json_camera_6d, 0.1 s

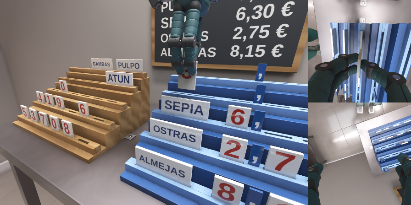R 307 -199 -21, 0 95 32, -71 -23 67, 126, tips 0 -75 146, 12 74 147, -12 74 147. L 63 -68 278, -2 96 29, 49 -24 84, 0, tips 0 8 144, 12 -8 146, -12 -8 146. Base. Head 45 19. Camera 222, 0 -95 -32
{"right": {"position": [0.307, -0.199, -0.021], "rotation": [-0.706, 0.225, -0.672, -0.709, -0.227, 0.668], "gripper": 0.126, "thumb": [0.000, -0.075, 0.146], "index": [0.012, 0.074, 0.147], "middle": [-0.012, 0.074, 0.147]}, "left": {"position": [0.063, -0.068, 0.278], "rotation": [-0.871, -0.159, 0.465, 0.491, -0.243, 0.837], "gripper": 0.000, "thumb": [0.000, 0.008, 0.144], "index": [0.012, -0.008, 0.146], "middle": [-0.012, -0.008, 0.146]}, "base": [0.000, 0.000, 0.000], "head": [0.784, 0.324]}

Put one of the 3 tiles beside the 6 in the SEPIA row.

{"right": {"position": [0.307, -0.199, -0.021], "rotation": [-0.706, 0.225, -0.672, -0.709, -0.228, 0.668], "gripper": 0.126, "thumb": [0.000, -0.075, 0.146], "index": [0.012, 0.074, 0.147], "middle": [-0.012, 0.074, 0.147]}, "left": {"position": [0.107, -0.060, 0.255], "rotation": [-0.871, -0.158, 0.465, 0.490, -0.235, 0.839], "gripper": 0.000, "thumb": [0.000, -0.020, 0.126], "index": [0.012, 0.016, 0.133], "middle": [-0.012, 0.014, 0.133]}, "base": [0.000, 0.000, 0.000], "head": [0.783, 0.324]}
